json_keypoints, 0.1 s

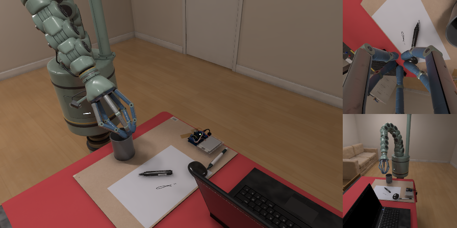R 474 293 938, 36 51 -78, -75 66 8, 16, tips 0 -14 192, 13 -4 192, 8 11 191, -8 11 191, -13 -4 192. Camera 1111 468 1452, -82 -5 -57, -2 100 -4
{"arm": {"points": [430.8, 231.8, 1031.7, 487.5, 281.4, 936.6, 460.9, 304.8, 939.5], "thumb": [0.0, -14.3, 191.7], "index": [12.8, -4.1, 191.8], "middle": [8.0, 11.1, 191.4], "ring": [-8.1, 11.2, 191.3], "little": [-13.0, -4.2, 191.8]}}

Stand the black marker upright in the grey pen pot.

{"arm": {"points": [442.2, 240.7, 1017.6, 493.6, 295.4, 921.9, 464.4, 320.5, 928.6], "thumb": [0.0, -17.0, 191.8], "index": [16.1, -4.9, 191.8], "middle": [9.7, 13.6, 191.5], "ring": [-9.8, 13.7, 191.3], "little": [-16.3, -5.0, 191.8]}}
